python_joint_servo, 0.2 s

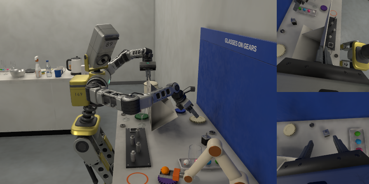R joints 91 50 -88 93 -110 59 34, 607 -224 206, 62 16 -77, 25 -97 0, 66. L joints 117 57 -93 115 -47 65 -33, 369 89 335, 1 -67 -74, -100 0 -1, 3. Torso joints 412. Base. Camera 274 -1530 769, 1 95 -31, 100 -2 -2
right.servo_j([1.594, 0.878, -1.531, 1.631, -1.921, 1.033, 0.598])
right.gripper.move(0.066)
left.servo_j([2.045, 0.998, -1.628, 2.006, -0.812, 1.131, -0.581])
left.gripper.move(0.003)
torso.move(0.412)
base.move(0.000, 0.000, 0.000)

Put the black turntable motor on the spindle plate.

right.servo_j([1.532, 0.774, -1.543, 1.435, -1.861, 0.990, 0.456])
left.servo_j([2.046, 1.000, -1.626, 2.006, -0.811, 1.132, -0.582])
left.gripper.move(0.000)
